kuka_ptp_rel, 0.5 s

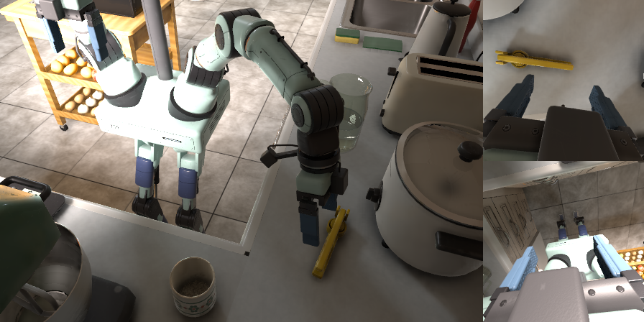R joints -57 23 -9 64 -14 105 44, 295 37 1247, 0 0 -100, 0 -100 0, 94. L joints 21 29 -25 52 -3 69 38, 423 585 1059, 17 21 -96, 97 -20 13, 94. Torso joints 335. Camera 862 561 1610, -69 -21 -70, -30 95 2

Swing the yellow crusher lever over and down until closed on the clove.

END
